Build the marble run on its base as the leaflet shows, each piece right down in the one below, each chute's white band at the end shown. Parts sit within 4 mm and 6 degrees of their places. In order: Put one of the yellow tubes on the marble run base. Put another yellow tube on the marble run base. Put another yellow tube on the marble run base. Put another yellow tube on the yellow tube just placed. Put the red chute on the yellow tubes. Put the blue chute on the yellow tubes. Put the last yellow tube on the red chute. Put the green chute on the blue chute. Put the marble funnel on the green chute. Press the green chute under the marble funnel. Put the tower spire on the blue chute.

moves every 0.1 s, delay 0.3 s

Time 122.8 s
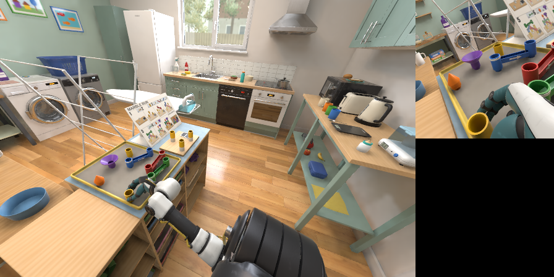C533 R418640344423559474468500595032t515520625i524567626m507569626r490540566l478539559e522636284 E443531

Ri499492498m499491497r500500497
Rr500500497l501501497
hold
Rr500500497
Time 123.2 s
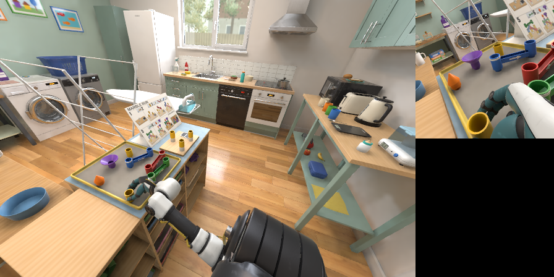C533 R418640344423559474468500595030t515523624i524568625m506568626r490540563l479539557e522636284 E443531

R500497499r500501497l500500498
R501487500500501500500
R503475504500503500500
R510463519500507500500r500501498l500501498
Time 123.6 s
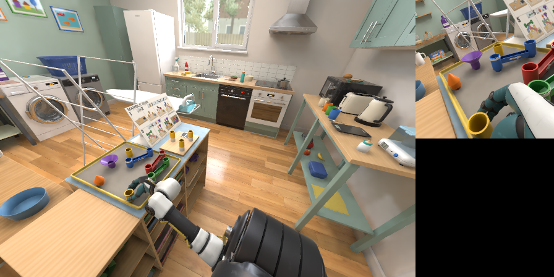C533 R418640344423559474468500595030t515523624i524567625m506568625r490540559l479540553e522636284 E443531

R517459535500510500500
R525461550500512500500
R529468556500513500500r499501499l500501499
R531474560500513500500
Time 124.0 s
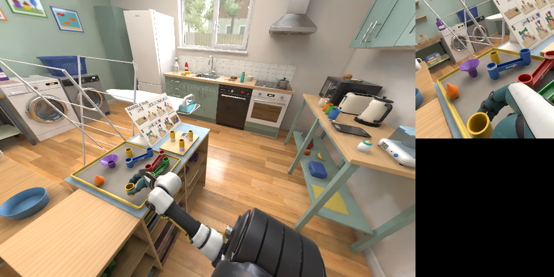C533 R421629352421559480475500597030t515523624i524567625m506568625r490541557l479541551e525634292 E443531

R531477561500513500500
R530481561500513500500
R531482562501513500500
R531484563501512500500
